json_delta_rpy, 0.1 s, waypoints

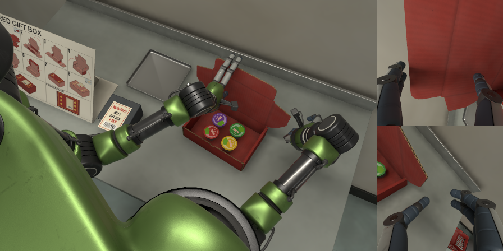R 640 -216 191, 64 21 -74, 73 -48 49, 40, tips 0 -29 145, 12 28 147, -12 28 146. L 619 52 249, 95 9 -29, -29 -4 -96, 126, tips 0 76 146, 12 -74 147, -12 -74 147. Base. Camera 59 -251 1147, 34 30 -89, 62 -79 -2

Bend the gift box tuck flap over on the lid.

{"right": {"position": {"x": 0.3, "y": -0.1, "z": -0.2}, "rotation": {"roll": 0.1, "pitch": 0.2, "yaw": -0.5}, "thumb": {"thumb_x": 0.0, "thumb_y": -0.3, "thumb_z": 0.1}, "index": {"index_x": 0.0, "index_y": -0.3, "index_z": -0.5}, "middle": {"middle_x": 0.0, "middle_y": 0.4, "middle_z": 0.1}}, "left": {"position": {"x": 1.5, "y": 0.4, "z": -1.3}, "rotation": {"roll": 0.8, "pitch": -0.1, "yaw": -1.6}, "thumb": {"thumb_x": 0.0, "thumb_y": -0.1, "thumb_z": 0.0}, "index": {"index_x": 0.0, "index_y": 0.1, "index_z": 0.1}, "middle": {"middle_x": 0.0, "middle_y": 0.3, "middle_z": 0.0}}, "base": {"forward": 0.4, "left": -0.4, "turn_left": 0.0}}
